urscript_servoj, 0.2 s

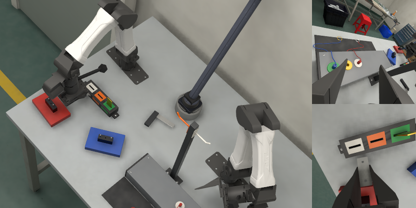R joints 6 11 109 65 89 6, 305 -267 51, -10 0 -100, 0 100 0, 25. L joints -63 -18 152 69 26 89, 265 322 128, 72 -56 -40, -43 -82 39, 75. Camera 926 544 1709, -42 -32 -85, -76 64 14
servoj([0.1073, 0.1990, 1.9070, 1.1312, 1.5603, 0.1042]) # right
rq_move(171) # right
servoj([-1.1000, -0.3080, 2.6536, 1.2074, 0.4554, 1.5529]) # left
rq_move(0) # left

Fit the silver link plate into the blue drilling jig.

servoj([0.1083, 0.2583, 1.7850, 1.2106, 1.5314, 0.2020]) # right
rq_move(176) # right
